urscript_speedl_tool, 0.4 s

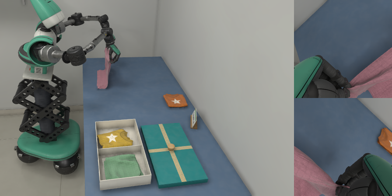R -206 772 1746, -34 94 -7, 91 35 21, 0, tips 15 43 124, 22 54 126, 4 47 125, -13 47 121, -28 49 109. L -271 774 2034, -34 94 -8, -91 -35 -20, 0, tips 14 -43 124, 22 -53 127, 3 -49 126, -13 -47 122, -27 -49 109. Base. Camera 990, 4 52 85, 100 -7 0

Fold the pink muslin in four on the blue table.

speedl(in_tool([-0.002, 0.166, 0.069, -0.22, 0.00, 0.01]), a=5) # right
rq_move(255) # right
set_thumb([0.000, 0.000, 0.000]) # right
set_index([0.000, 0.000, 0.000]) # right
set_middle([0.000, 0.000, 0.000]) # right
set_ring([0.000, 0.000, 0.000]) # right
set_little([0.000, 0.000, 0.000]) # right
speedl(in_tool([0.000, -0.166, 0.069, 0.22, 0.00, 0.00]), a=5) # left
rq_move(255) # left
set_thumb([0.000, 0.000, 0.000]) # left
set_index([0.000, 0.000, 0.000]) # left
set_middle([0.000, 0.000, 0.000]) # left
set_ring([0.000, 0.000, 0.000]) # left
set_little([0.000, 0.000, 0.000]) # left
set_base([0.000, 0.000, 0.000])
